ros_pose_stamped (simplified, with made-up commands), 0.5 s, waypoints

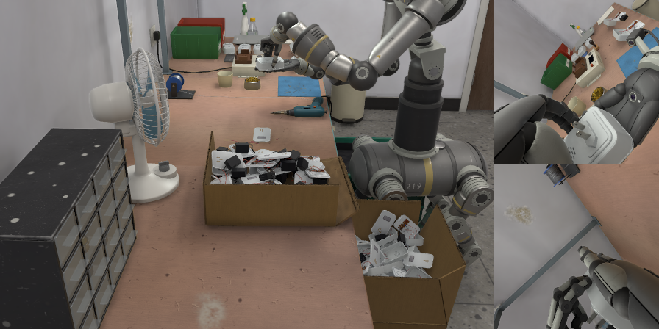R 602 -32 982, 52 20 83, 81 18 -55, 25, tips 47 87 62, 22 121 81, 4 129 86, -14 122 82, -34 103 72. L 612 -6 952, 19 -9 -98, -22 97 -13, 51, tips 13 -6 104, 20 -70 105, 5 -70 106, -9 -35 50, -18 -34 45. Camera 791 1845 1533, -4 -88 -48, -100 5 -1
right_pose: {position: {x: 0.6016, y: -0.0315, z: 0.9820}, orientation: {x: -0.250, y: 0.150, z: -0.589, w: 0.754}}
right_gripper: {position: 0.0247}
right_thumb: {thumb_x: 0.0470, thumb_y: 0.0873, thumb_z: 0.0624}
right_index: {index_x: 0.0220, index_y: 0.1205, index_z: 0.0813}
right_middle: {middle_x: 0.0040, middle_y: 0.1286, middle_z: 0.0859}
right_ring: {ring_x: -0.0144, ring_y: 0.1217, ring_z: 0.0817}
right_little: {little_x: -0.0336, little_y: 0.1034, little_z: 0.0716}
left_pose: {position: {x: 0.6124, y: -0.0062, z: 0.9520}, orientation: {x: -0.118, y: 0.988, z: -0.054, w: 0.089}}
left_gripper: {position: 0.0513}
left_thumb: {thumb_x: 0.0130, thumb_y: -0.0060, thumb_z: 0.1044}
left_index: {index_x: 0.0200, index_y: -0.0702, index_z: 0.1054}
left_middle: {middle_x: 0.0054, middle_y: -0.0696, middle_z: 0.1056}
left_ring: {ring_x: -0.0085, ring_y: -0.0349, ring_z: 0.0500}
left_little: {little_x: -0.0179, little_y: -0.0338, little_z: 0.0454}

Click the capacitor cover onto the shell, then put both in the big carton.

right_pose: {position: {x: 0.6019, y: -0.0318, z: 0.9831}, orientation: {x: -0.249, y: 0.148, z: -0.590, w: 0.754}}
right_gripper: {position: 0.0245}
right_thumb: {thumb_x: 0.0466, thumb_y: 0.0878, thumb_z: 0.0626}
right_index: {index_x: 0.0227, index_y: 0.1203, index_z: 0.0816}
right_middle: {middle_x: 0.0041, middle_y: 0.1285, middle_z: 0.0860}
right_little: {little_x: -0.0326, little_y: 0.1025, little_z: 0.0725}
left_pose: {position: {x: 0.6113, y: -0.0071, z: 0.9432}, orientation: {x: -0.117, y: 0.988, z: -0.053, w: 0.089}}
left_gripper: {position: 0.0331}
left_thumb: {thumb_x: 0.0149, thumb_y: -0.0364, thumb_z: 0.0994}
left_index: {index_x: 0.0189, index_y: -0.0555, index_z: 0.1039}
left_middle: {middle_x: 0.0044, middle_y: -0.0533, middle_z: 0.1014}
left_ring: {ring_x: -0.0085, ring_y: -0.0349, ring_z: 0.0490}
left_little: {little_x: -0.0179, little_y: -0.0338, little_z: 0.0446}
